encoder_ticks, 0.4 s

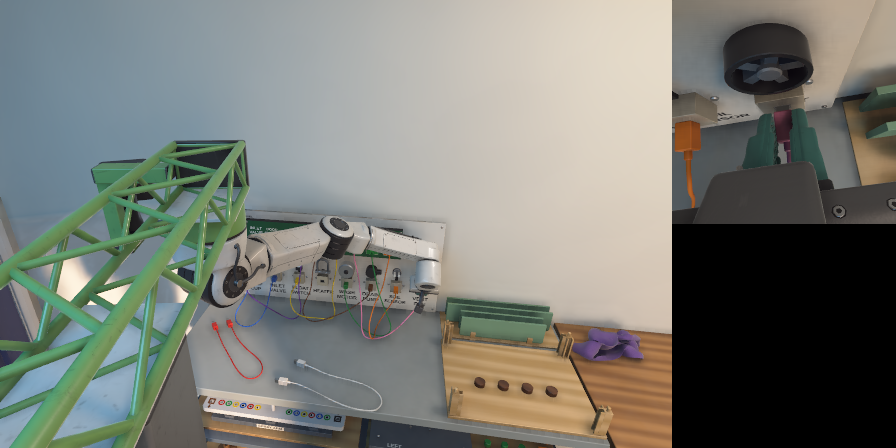R joints 36 83 113 43 -53 -59 -90, 811 -561 119, 69 -14 -71, -20 -98 0, 15. Torso joints 539. Base. Camera -386 -212 930, 91 -4 -42, -4 -100 0
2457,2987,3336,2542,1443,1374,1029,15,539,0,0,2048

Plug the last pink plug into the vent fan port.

2466,2976,3324,2492,1443,1397,1062,0,538,0,0,2048
